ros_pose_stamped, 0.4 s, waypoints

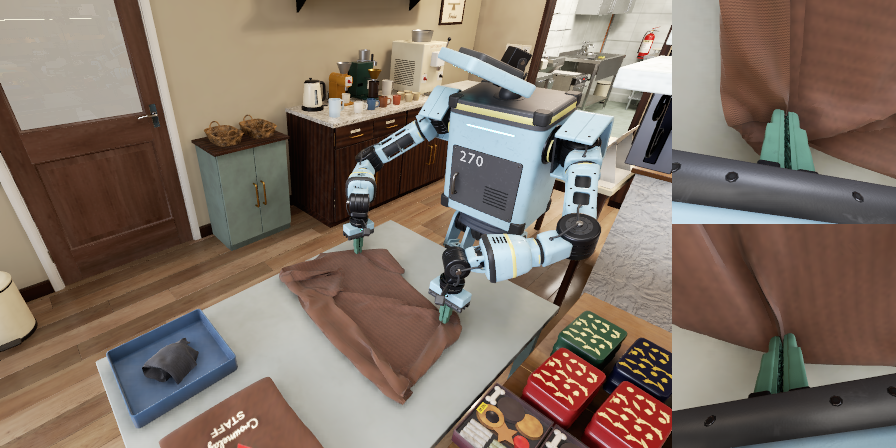R 439 -259 815, -1 0 -100, 98 -21 -1, 2. L 501 184 826, 0 0 -100, 0 -100 0, 3. Base. Camera 1288 586 1649, -56 -65 -51, -76 65 0
right_pose: {position: {x: 0.4394, y: -0.2585, z: 0.8152}, orientation: {x: -0.777, y: -0.630, z: 0.001, w: 0.004}}
right_gripper: {position: 0.0022}
left_pose: {position: {x: 0.5005, y: 0.1842, z: 0.8264}, orientation: {x: 1.000, y: -0.002, z: -0.001, w: 0.001}}
left_gripper: {position: 0.0026}
base: {forward: 0.0000, left: 0.0000, turn_left: 0.000}

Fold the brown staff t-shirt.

right_pose: {position: {x: 0.4447, y: -0.2621, z: 0.8391}, orientation: {x: -0.777, y: -0.630, z: -0.013, w: -0.007}}
right_gripper: {position: 0.0012}
left_pose: {position: {x: 0.4977, y: 0.2046, z: 0.8567}, orientation: {x: 1.000, y: -0.002, z: 0.011, w: 0.002}}
left_gripper: {position: 0.0050}
base: {forward: 0.0001, left: -0.0001, turn_left: -0.001}
